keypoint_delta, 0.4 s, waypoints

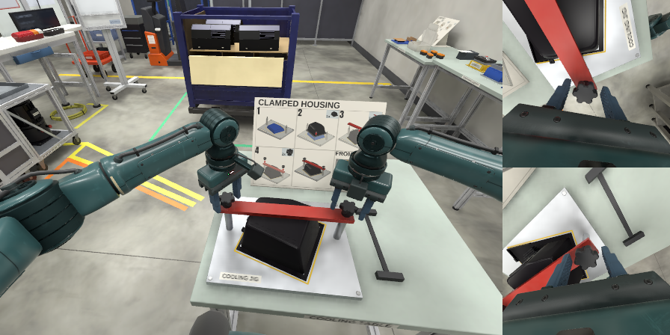R 235 430 362, 0 100 0, 87 0 -49, 56. L -61 429 390, 1 100 0, -70 1 -72, 56. Base. Head -9 40. Camera 565, 0 64 77, 100 0 0

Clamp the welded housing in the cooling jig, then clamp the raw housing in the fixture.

R500500499521500459480499545 L500501500545499508452499494 B500500500
